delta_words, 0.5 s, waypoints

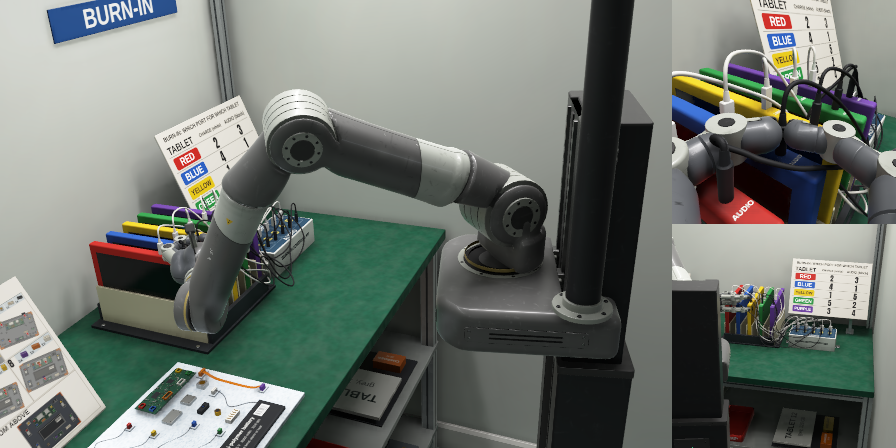R -330 627 1349, -19 -4 98, 98 -2 19, 0, tips 0 -14 158, 30 101 174, 0 10 160, -30 101 174. Base. Camera 854, -2 41 91, 100 6 0

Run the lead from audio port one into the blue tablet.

R right 1 up 8 near 3 tipaway 0 open 36t500483501i500523483m500518500r500523483 B500500500
